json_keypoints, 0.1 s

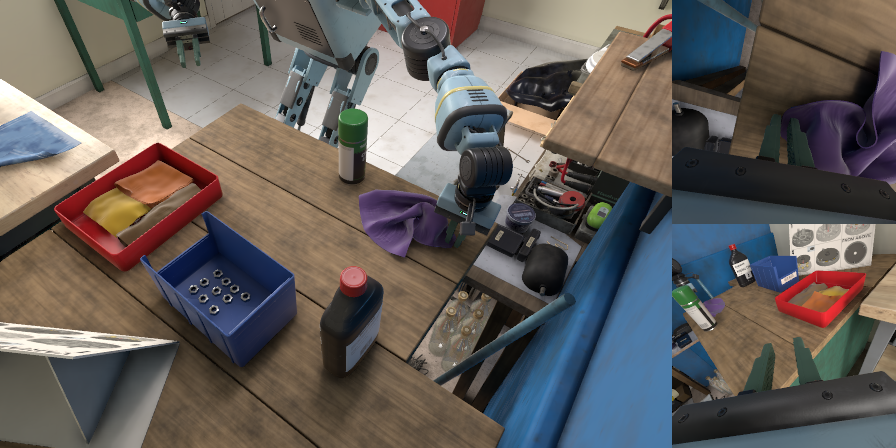R 427 -12 158, 56 75 -34, 80 -60 -1, 25. L 391 776 13, 2 -8 -100, 17 -98 8, 10. Base. Camera 1008 978 750, -50 -43 -75, -64 76 -1
{"right": {"points": [359.8, -102.2, 198.9, 409.2, 2.0, 158.6, 445.5, -25.3, 158.3]}, "left": {"points": [389.3, 784.6, 132.8, 393.9, 760.7, 14.3, 388.8, 790.3, 12.0]}, "base": [0.0, 0.0, 0.000]}

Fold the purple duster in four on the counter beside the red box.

{"right": {"points": [360.2, -101.4, 198.8, 409.6, 2.7, 158.4, 445.9, -24.5, 158.1]}, "left": {"points": [389.9, 787.7, 128.8, 394.0, 765.5, 10.1, 389.3, 792.5, 8.1]}, "base": [0.0, 0.1, 0.000]}
